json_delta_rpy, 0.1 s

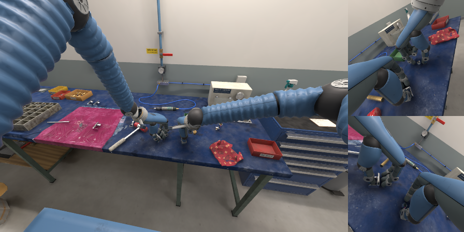R 692 48 29, 0 0 -100, 97 26 0, 18, tips 27 44 198, 28 105 200, 11 70 120, -18 65 107. L 679 198 28, -3 -4 -100, -79 62 0, 22, tips 26 -51 198, 37 -98 200, 7 -99 199, -22 -100 194. Camera 110 15 640, 79 13 -59, 16 -99 0

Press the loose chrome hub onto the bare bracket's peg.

{"right": {"grip": 0.12}, "left": {"position": {"x": 0.1, "y": 0.0, "z": -0.4}}}
